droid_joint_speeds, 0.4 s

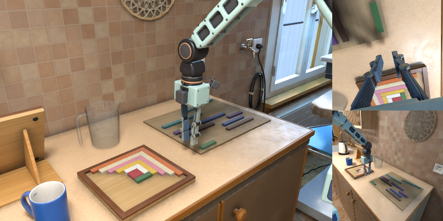R joints -39 34 -33 106 25 46 94, 498 115 80, 1 1 -100, -98 19 -1, 26. Torso joints 437. Base. Camera 38 783 513, 59 -71 -39, -77 -64 -1

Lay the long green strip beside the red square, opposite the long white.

[0.36, -0.02, 0.02, 0.23, 0.06, -0.20, -0.43, 0.81, 0.000, 0.000, 0.000, 0.000]
